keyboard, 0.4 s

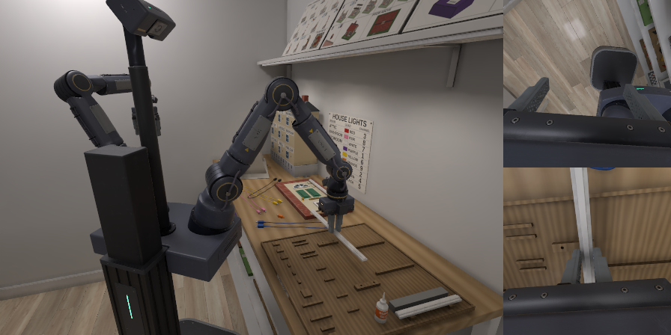R 278 523 842, 0 100 -1, 96 0 27, 17. L -495 241 1263, 0 100 0, 94 0 -34, 110. Base. Camera 1471, -1 32 95, 100 3 0

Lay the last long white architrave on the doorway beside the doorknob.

R> a22 w92 x17
